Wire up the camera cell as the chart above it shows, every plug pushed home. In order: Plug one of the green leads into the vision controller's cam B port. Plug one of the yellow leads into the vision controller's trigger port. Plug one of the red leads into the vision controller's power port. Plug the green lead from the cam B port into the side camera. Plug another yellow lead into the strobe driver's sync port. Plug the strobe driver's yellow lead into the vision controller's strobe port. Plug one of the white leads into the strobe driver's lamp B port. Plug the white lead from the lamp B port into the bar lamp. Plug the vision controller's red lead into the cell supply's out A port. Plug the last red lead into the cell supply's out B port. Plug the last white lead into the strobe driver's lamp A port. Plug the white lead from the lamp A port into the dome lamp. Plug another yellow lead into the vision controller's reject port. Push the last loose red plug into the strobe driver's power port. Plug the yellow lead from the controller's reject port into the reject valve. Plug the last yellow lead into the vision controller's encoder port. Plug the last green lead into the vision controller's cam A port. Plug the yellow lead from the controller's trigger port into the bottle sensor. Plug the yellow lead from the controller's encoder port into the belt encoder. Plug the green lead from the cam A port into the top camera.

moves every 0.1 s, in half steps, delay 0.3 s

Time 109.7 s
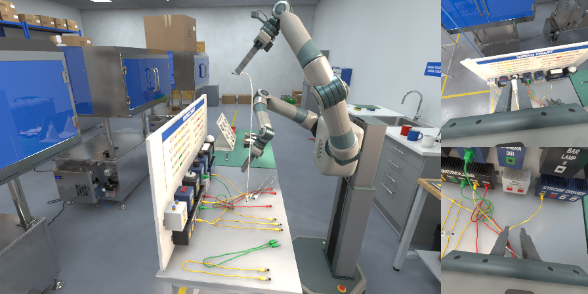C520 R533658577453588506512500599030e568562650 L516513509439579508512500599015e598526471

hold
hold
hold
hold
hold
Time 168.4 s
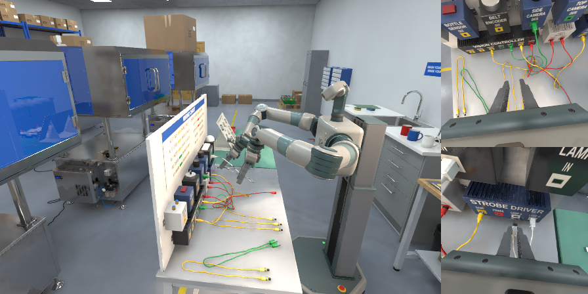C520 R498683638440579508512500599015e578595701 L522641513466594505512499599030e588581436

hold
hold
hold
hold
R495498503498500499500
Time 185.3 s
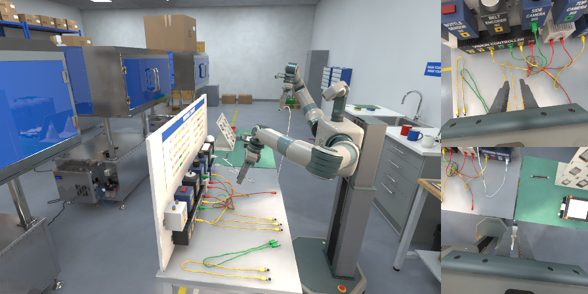C520 R606582667485599501512500599015e653553732 L522641513466594505512499599030e588581437

hold
hold
hold
hold
hold
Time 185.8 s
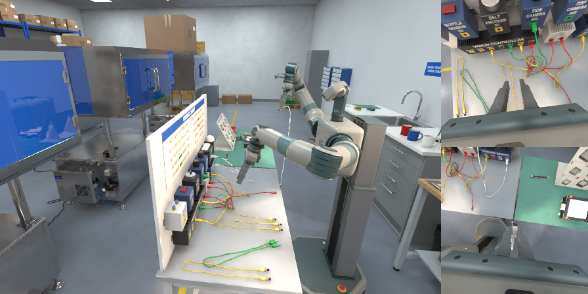C520 R606582667485599501512500599015e653553732 L522641513466594505512499599030e588581437

hold
hold
hold
hold
hold
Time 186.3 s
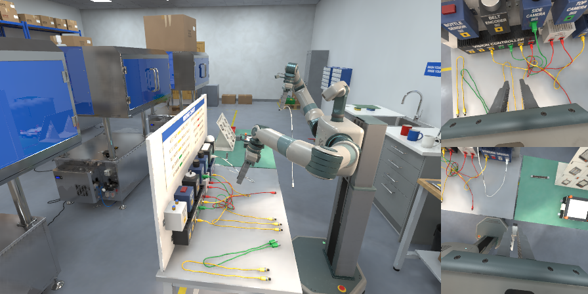C520 R606582667485599501512500599015e653553732 L522641513466594505512499599030e588581437

hold
hold
hold
hold
hold
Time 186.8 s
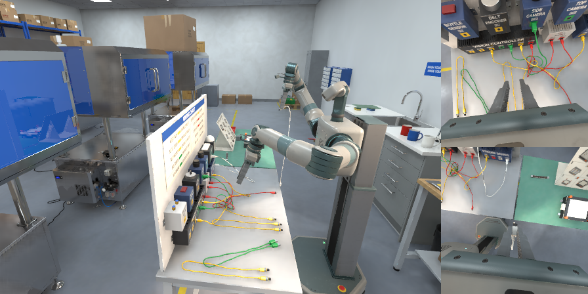C520 R606582667485599501512500599015e653553732 L522641513466594505512499599030e588581437

hold
hold
hold
hold
hold
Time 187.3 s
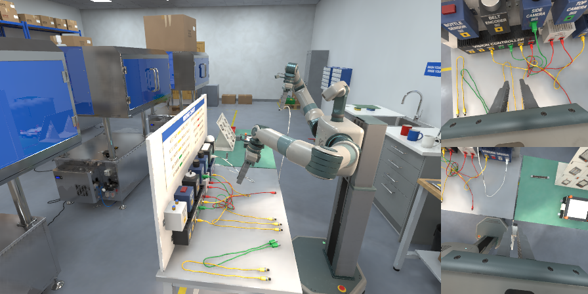C520 R606582667485599501512500599015e653553732 L522641513466594505512499599030e588581437

hold
hold
hold
hold
hold
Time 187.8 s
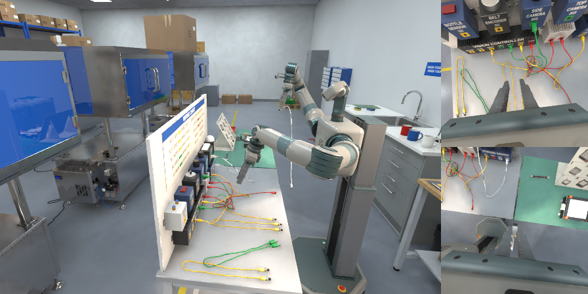C520 R606582667485599501512500599015e653553732 L522641513466594505512499599030e588581437

hold
hold
hold
hold
hold
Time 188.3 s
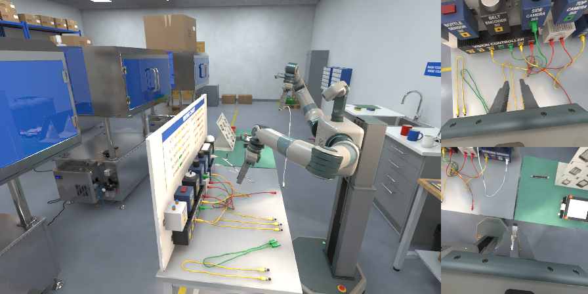C520 R606582667485599501512500599015e653553732 L522641513466594505512499599030e588581437

hold
hold
hold
hold
hold
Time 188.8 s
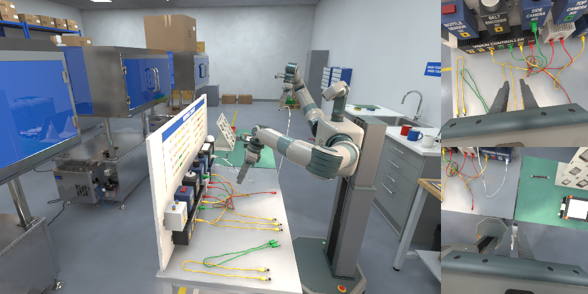C520 R606582667485599501512500599015e653553732 L522641513466594505512499599030e588581437

hold
hold
hold
hold
hold
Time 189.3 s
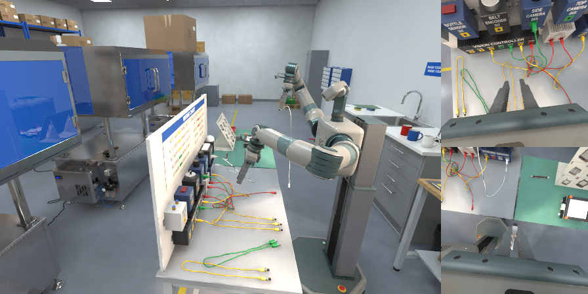C520 R606582667485599501512500599015e653553732 L522641513466594505512499599030e588581437

hold
hold
hold
hold
hold
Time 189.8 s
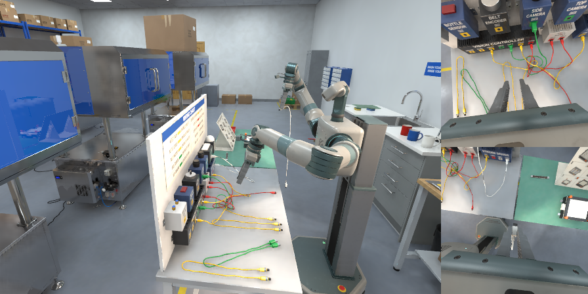C520 R606582667485599501512500599015e653553732 L522641513466594505512499599030e588581437

hold
hold
hold
hold
hold
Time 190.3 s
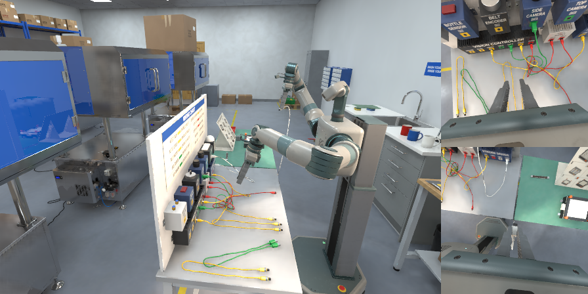C520 R606582667485599501512500599015e653553732 L522641513466594505512499599030e588581437

hold
hold
hold
hold
hold
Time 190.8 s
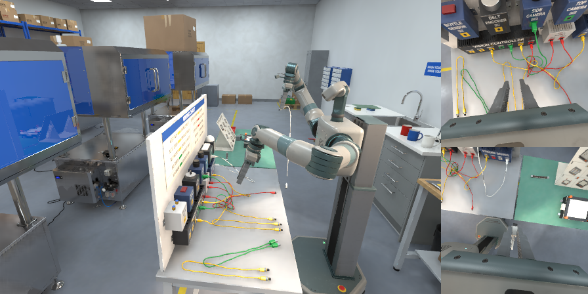C520 R606582667485599501512500599015e653553732 L522641513466594505512499599030e588581437

hold
hold
hold
hold
hold
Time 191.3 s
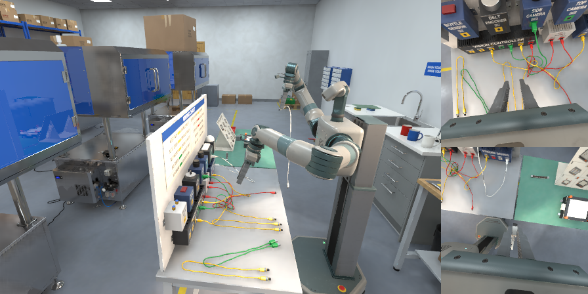C520 R606582667485599501512500599015e653553732 L522641513466594505512499599030e588581437

hold
hold
hold
hold
hold
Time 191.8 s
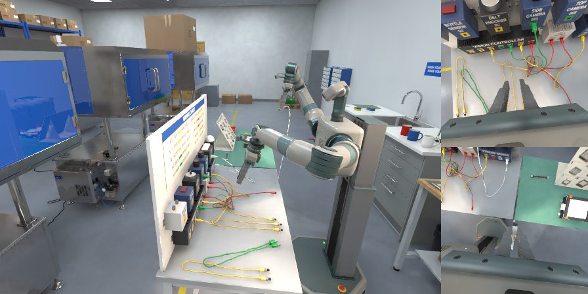C520 R606582667485599501512500599015e653553732 L522641513466594505512499599030e588581437

hold
hold
hold
hold
hold
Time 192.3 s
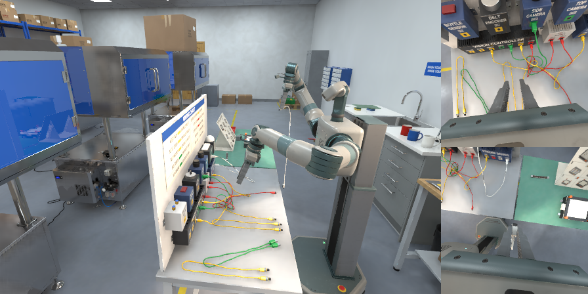C520 R606582667485599501512500599015e653553732 L522641513466594505512499599030e588581437

hold
hold
hold
hold
hold
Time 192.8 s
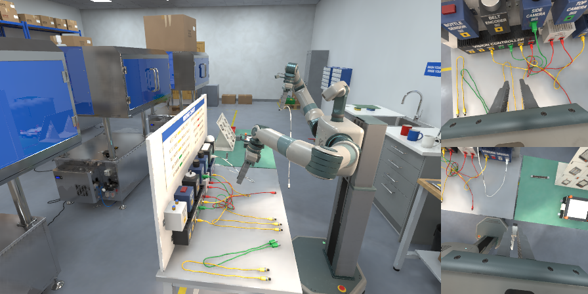C520 R606582667485599501512500599015e653553732 L522641513466594505512499599030e588581437

hold
hold
hold
hold
hold
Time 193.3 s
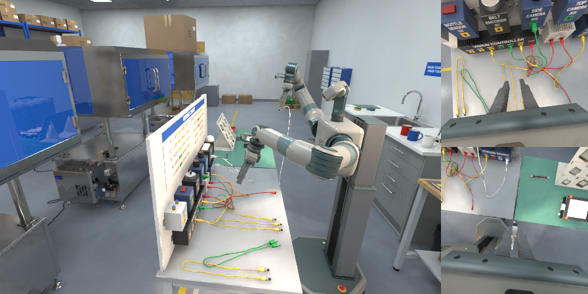C520 R606582667485599501512500599015e653553732 L522641513466594505512499599030e588581437

hold
hold
hold
hold
hold
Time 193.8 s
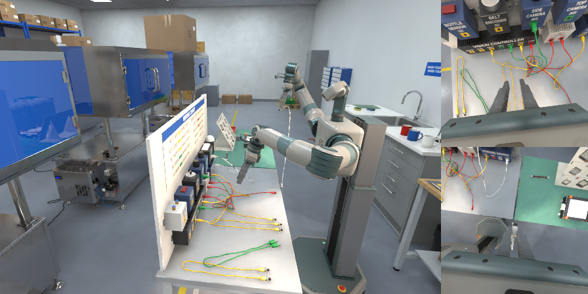C520 R606582667485599501512500599015e653553732 L522641513466594505512499599030e588581437

hold
hold
hold
hold
hold
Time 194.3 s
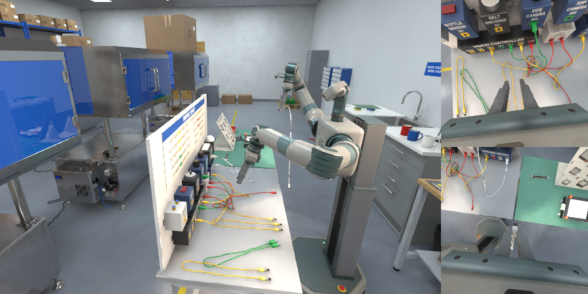C520 R606582667485599501512500599015e653553732 L522641513466594505512499599030e588581437

hold
hold
hold
hold
hold
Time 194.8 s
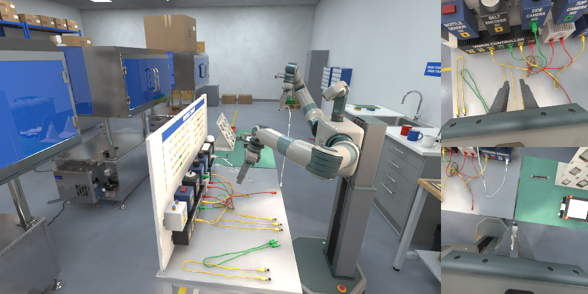C520 R606582667485599501512500599015e653553732 L522641513466594505512499599030e588581437

hold
hold
hold
hold
hold
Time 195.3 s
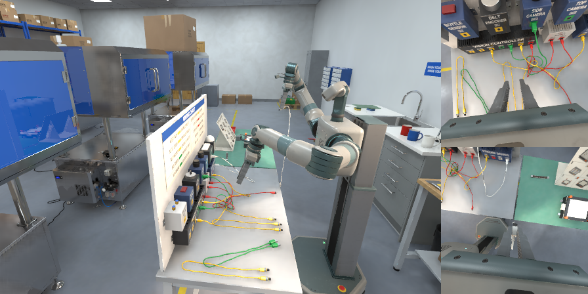C520 R606582667485599501512500599015e653553732 L522641513466594505512499599030e588581437

hold
hold
hold
hold
hold
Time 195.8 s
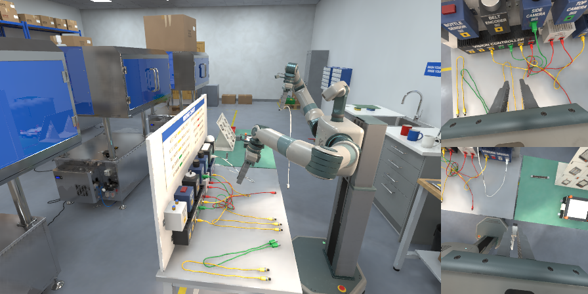C520 R606582667485599501512500599015e653553732 L522641513466594505512499599030e588581437

hold
hold
hold
hold
hold
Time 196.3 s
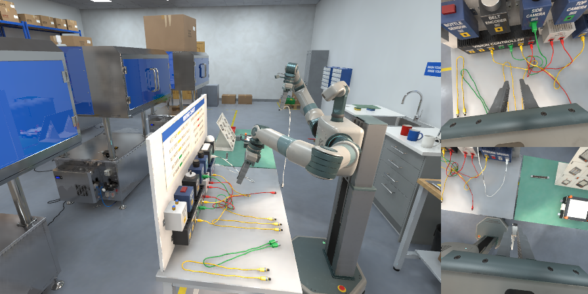C520 R606582667485599501512500599015e653553732 L522641513466594505512499599030e588581437

hold
hold
hold
B500505500
B500516500
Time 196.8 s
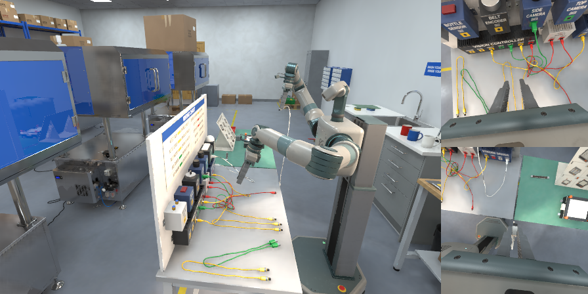C520 R606582667485599501512500599015e653553732 L522641513466594505512499599030e588581437

B500530500
B500543500
B500553500
B500559500
B500560500
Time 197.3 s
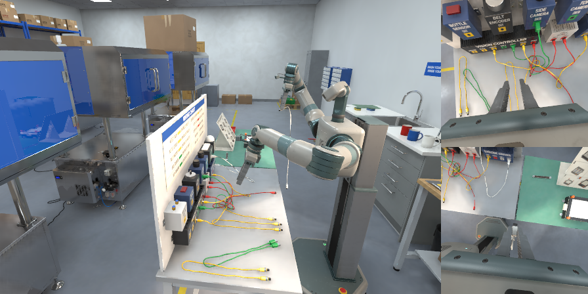C520 R605582663485599500512501599015e652553726 L522641508466594504512500599030e587581430

B500557500
B501550500
B501540500
R502500507 B500528500
B500514500
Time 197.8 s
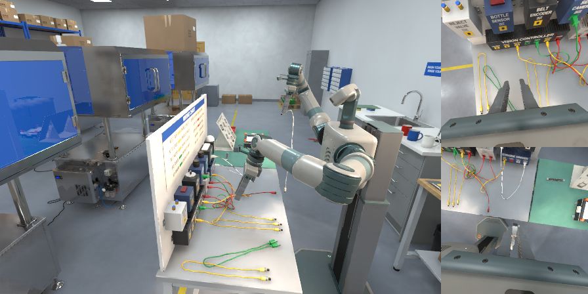C520 R601581632485599502512500599015e649553695 L518642478466594505512499599030e584581399

hold
hold
hold
hold
L502500492500498500500
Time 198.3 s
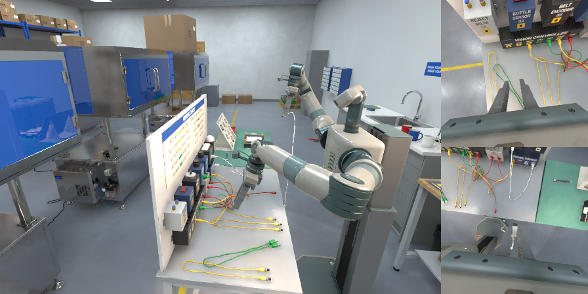C520 R599581616485599502512500599015e647553682 L516642462466594505512499599030e582581387

hold
L502498501
hold
hold
hold
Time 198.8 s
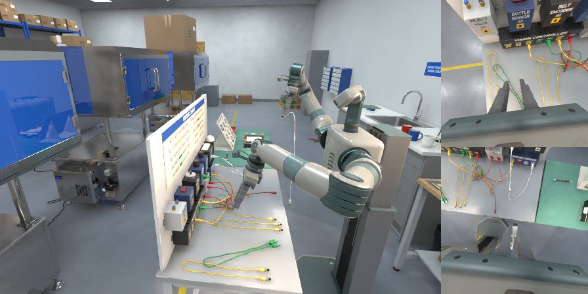C520 R599581617485599502512500599015e647553682 L516641463466594504511499599030e582581387

hold
hold
R503492497499500502500
R502482494501500504500
R501466490502500509500
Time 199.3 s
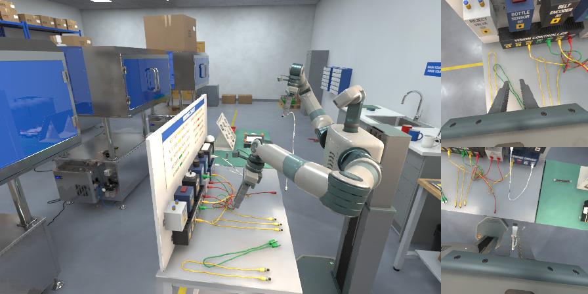C520 R599581617485599501512500599015e647553682 L516641463466594504511500599030e582581387

R500452485502500513500
R499440481502500515500
R497436480502500515500
R497434480501500517500
R497432480503500518500e507460475
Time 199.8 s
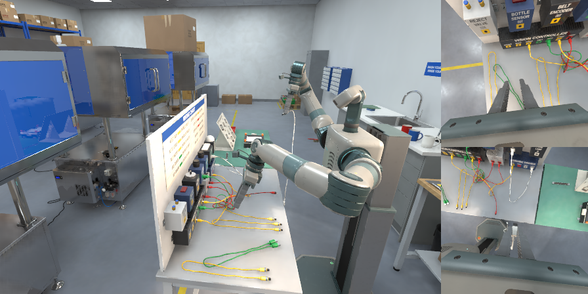C520 R599577616481598502512500599015e647551681 L516641463466594504511500599030e582581387

R499426477503500520500e510456472
R497418474502500521500e512454468
R497402468503500526500e511448462
R496388465504500528500e512442453
R494378463505500533500e513438448
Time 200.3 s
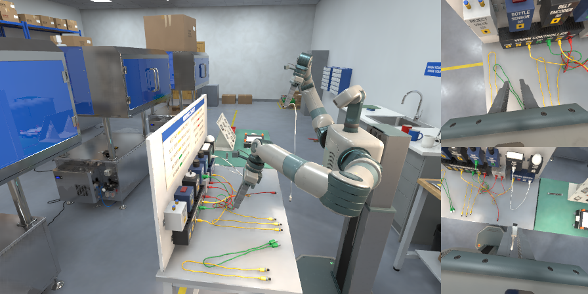C520 R598564612470595503512500599015e648543676 L516641463466594504511500599030e582581387

R495376461505500533500e514440446
R496384463504500530500e513446450
R497396468504500528500e511454455
R497412474503500524500e509462461
R496422478502500521500e506468466
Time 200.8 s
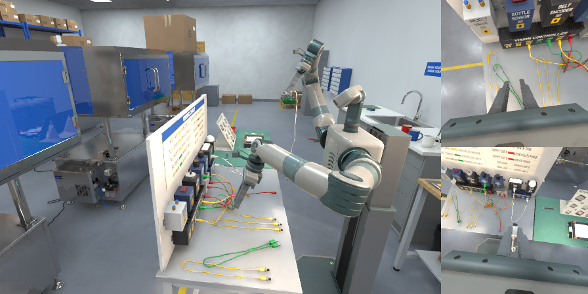C520 R597543606452588506512500599015e651532668 L516641463466594504511500599030e582581387

R498430479503500520500e501472469
R497432480503500520500e496474472
R497434480503500518500e494476471
R499438481501500517500e493478473
R500450485502500513500e494482477
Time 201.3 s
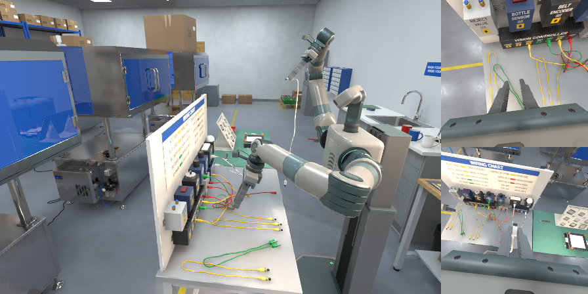C520 R596525600439579507512500599015e653524660 L516641463466594504511500599030e582581387

R501462490501500511500e494488484
R502476494
hold
hold
hold
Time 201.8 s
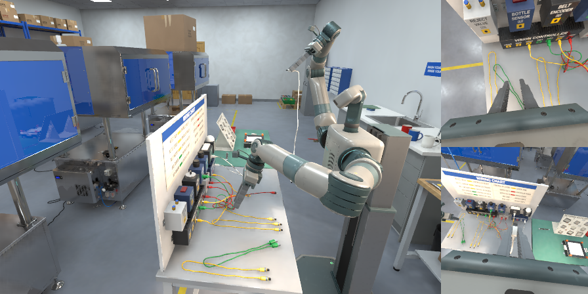C520 R595514596431572508512500599015e652520655 L516641463466594504511500599030e582581387

hold
hold
hold
hold
hold
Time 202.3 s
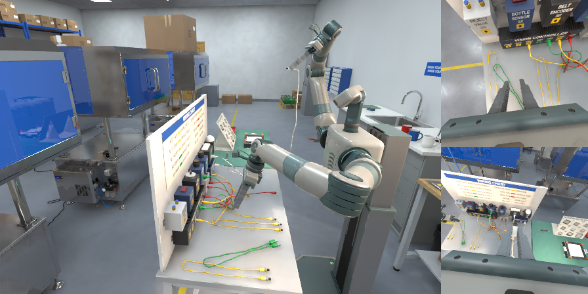C520 R595512596430571508512500599015e652519654 L516641463466594504511500599030e582581387

hold
hold
hold
hold
hold
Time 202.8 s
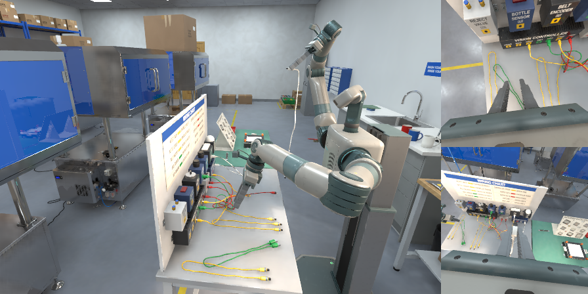C520 R595512596430571508512500599015e652519654 L516641463466594504511500599030e582581387

hold
hold
hold
hold
hold
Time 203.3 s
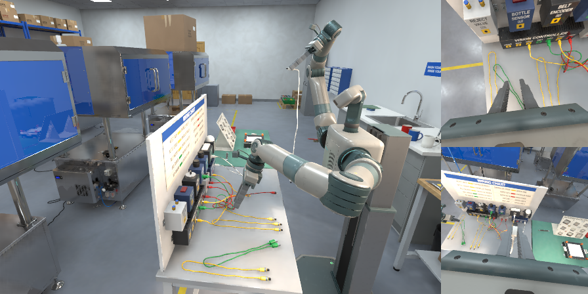C520 R595512596430571508512500599015e652519654 L516641463466594504511500599030e582581387

hold
hold
hold
hold
hold
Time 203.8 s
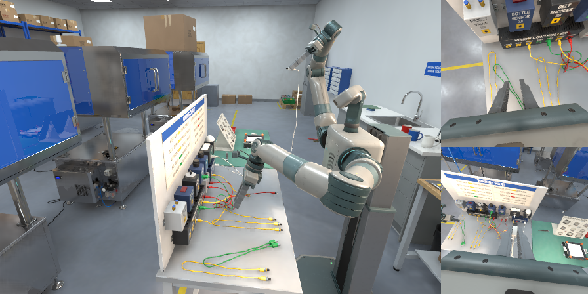C520 R595512596430571508512500599015e652519654 L516641463466594504511500599030e582581387

hold
hold
hold
hold
hold
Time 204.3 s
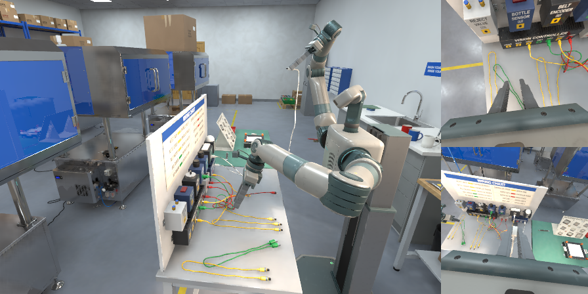C520 R595512596430571508512500599015e652519654 L516641463466594504511500599030e582581387

hold
hold
R497500497498504499500
R490500493497510497500
R473500486496520493500
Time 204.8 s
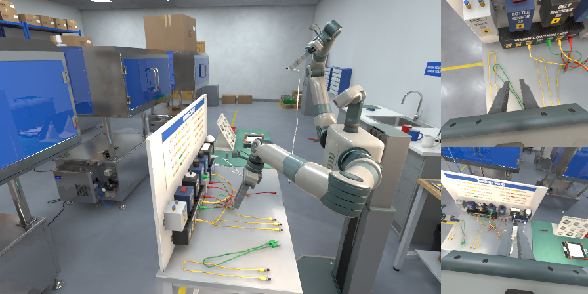C520 R595512596430571508512500599015e652519654 L516641463466594504511500599030e582581387

R459500477495528490500
R447502468495536488500
R440502464495542488500e470454416
R438502461495546490500e475452407
R438504461494548492500e477454401
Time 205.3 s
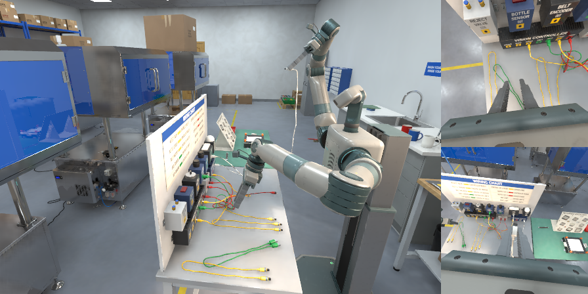C520 R591512594433573513520502598015e650516650 L516641463466594504511500599030e582581387

R442512458494548492500e472458398
R443524454494550492500e468464397
R443536458496552493500e463470399
R443544468497554495500e459478407
R443550487501552498500e456488422
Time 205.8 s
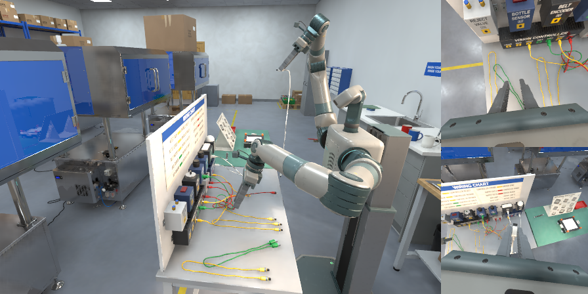C520 R579513587445579527546502589015e644507631 L516642463466594504511500599030e582581387

R444556506504552499500e454496438
R444560519506550502500e450500452
R446564526508548502500e446504457
R453570524507546504500e449506466
R464580525506540502500e452510478
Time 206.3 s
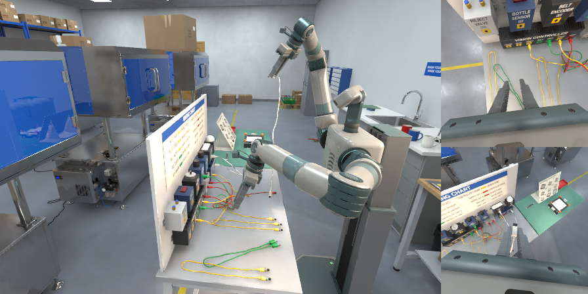C520 R566522580463582544577501563015e637503614 L516642463466594504511500599030e582581387

R477592535504532501500
R492602556502524501500
R503610582
R509614603499508502500
R511606605
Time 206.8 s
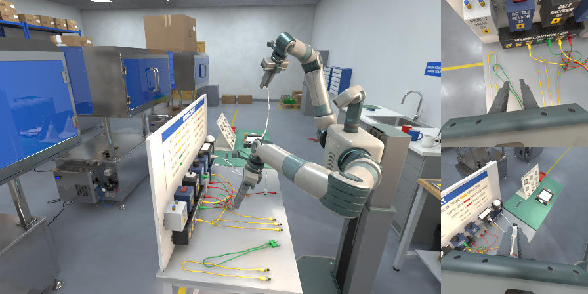C520 R556537585478579557593499537015e628504608 L516642463466594504511500599030e582581387

R511596597498500499500
R508588586498496499500e506532585
R503584580499494498500
R501584575499490498500e495544588
R497584574497488497500e481562599
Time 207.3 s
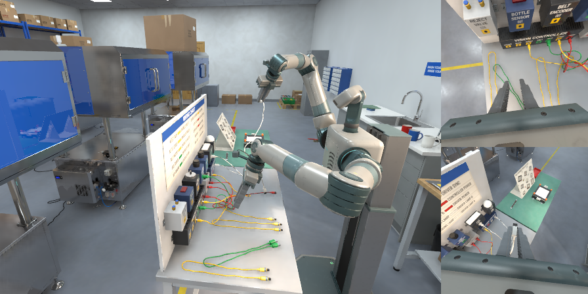C520 R557559603480578559595500531015e628509626 L516641463466594504511500599030e582581387

R496584572496488499500e481566599
R496582572496490499500
R501580575498496499500
R506580579500500500500
R507584583e497572580
